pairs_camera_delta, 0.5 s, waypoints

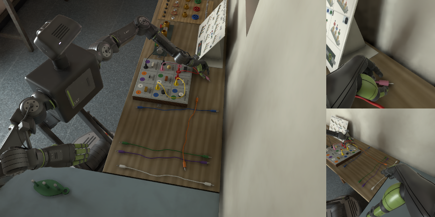R -341 150 954, -8 11 99, 99 -10 9, 96, tips 15 -12 123, 21 106 124, 4 106 125, -13 107 122, -28 104 102. L 273 -215 1655, 48 78 39, -63 62 -47, 13, tips 15 -27 125, 15 -67 125, 6 -43 74, -10 -41 66, -21 -39 59. Base. Camera 1247, 2 -59 -81

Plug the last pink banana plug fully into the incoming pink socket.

R: position x=+0 y=+0 z=+0 thumb thumb_x=+0 thumb_y=+0 thumb_z=+0 index index_x=+0 index_y=+0 index_z=+0 | L: position x=+0 y=-1 z=+1 rotation rx=+0.1 ry=-0.1 rz=+0.0 grip=-1 thumb thumb_x=+0 thumb_y=+1 thumb_z=+0 index index_x=+0 index_y=+0 index_z=+0 middle middle_x=+0 middle_y=+0 middle_z=+0 ring ring_x=+0 ring_y=+0 ring_z=-1 little little_x=+0 little_y=+0 little_z=+0 | base forward=+0 left=+0 turn_left=+0.0
